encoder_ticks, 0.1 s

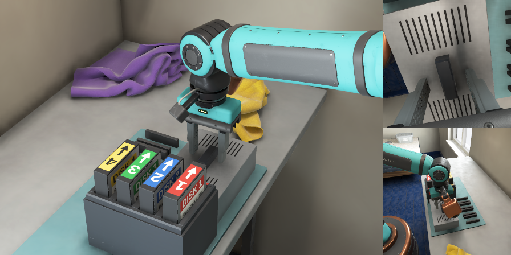R joints 39 -5 111 0 73 72, 478 -341 98, 0 0 -100, 93 -36 0, 50. Camera 420 631 839, 7 -81 -58, -100 -9 0
2495,1996,3312,2047,2881,2867,50

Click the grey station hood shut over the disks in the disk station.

2495,1998,3324,2047,2867,2870,50
